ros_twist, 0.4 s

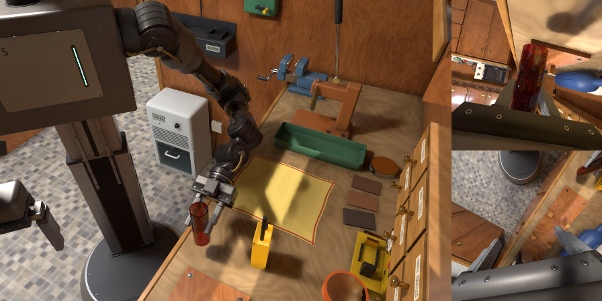R 526 -38 370, 0 0 -100, 0 100 0, 110. L 407 259 127, 66 -65 -38, 70 71 0, 46. Camera 844 186 785, -70 23 -68, 32 95 -1

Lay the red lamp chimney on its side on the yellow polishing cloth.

right_twist: {linear: {x: 0.000, y: 0.000, z: 0.000}, angular: {x: 0.00, y: 0.00, z: 0.00}}
right_gripper: {position: 0.110}
left_twist: {linear: {x: -0.010, y: -0.009, z: 0.017}, angular: {x: 0.00, y: 0.00, z: 0.00}}
left_gripper: {position: 0.040}
